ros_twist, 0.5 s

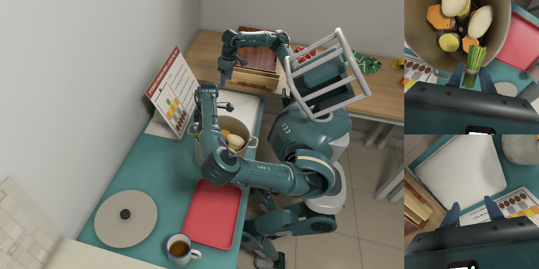R 398 -281 235, 0 1 -100, 29 96 1, 57. L 407 73 215, 0 1 -100, -17 99 1, 36. Base. Camera 252 782 985, 16 -67 -73, -97 -26 3

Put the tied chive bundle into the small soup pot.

right_twist: {linear: {x: 0.000, y: 0.000, z: 0.000}, angular: {x: 0.00, y: 0.00, z: 0.00}}
right_gripper: {position: 0.057}
left_twist: {linear: {x: -0.024, y: -0.127, z: -0.052}, angular: {x: 0.01, y: 0.00, z: -0.71}}
left_gripper: {position: 0.033}
cmd_vel: {linear: {x: 0.000, y: 0.000}, angular: {z: 0.000}}
